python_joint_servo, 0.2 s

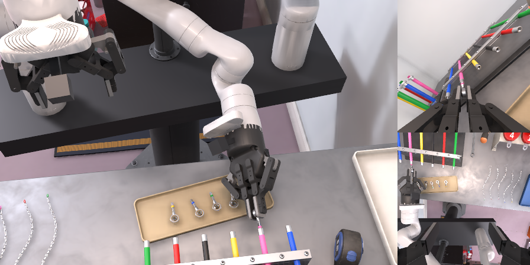R joints -10 14 -44 74 10 95 148, 421 -185 1155, 0 0 -100, 0 -100 0, 85. L joints 98 85 65 137 -23 -48 -23, 533 68 898, 98 -12 -14, -19 -68 -71, 8. Camera 836 -104 1609, -56 13 -82, 23 97 -1
right.servo_j([-0.180, 0.253, -0.764, 1.293, 0.175, 1.663, 2.589])
right.gripper.move(0.085)
left.servo_j([1.708, 1.481, 1.134, 2.399, -0.405, -0.846, -0.409])
left.gripper.move(0.008)

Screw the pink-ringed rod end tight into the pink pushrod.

left.servo_j([1.761, 1.598, 1.232, 2.400, -0.290, -0.789, -0.190])
left.gripper.move(0.006)
